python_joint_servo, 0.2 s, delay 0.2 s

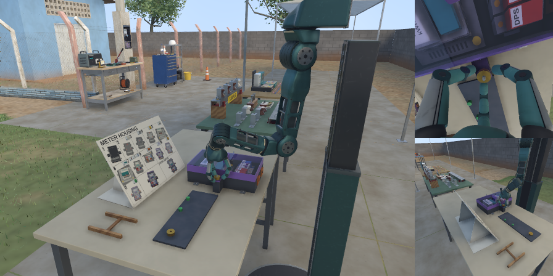R joints -33 -2 113 -45 -102 -117, 359 75 75, -3 -11 -99, -69 72 -6, 37, tips 0 -27 152, 23 13 152, -24 14 152. Torso joints 795. Base. Camera 7 1110 646, 34 -88 -34, -93 -36 0
arm.servo_j([-0.568, -0.030, 1.974, -0.778, -1.777, -2.040])
arm.gripper.move(0.037)
arm.move_thumb(0.000, -0.027, 0.152)
arm.move_index(0.023, 0.013, 0.152)
arm.move_middle(-0.024, 0.014, 0.152)
torso.move(0.795)
base.move(0.000, 0.000, 0.000)

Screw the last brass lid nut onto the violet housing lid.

arm.servo_j([-0.579, -0.050, 2.042, -0.768, -1.744, -2.154])
arm.gripper.move(0.038)
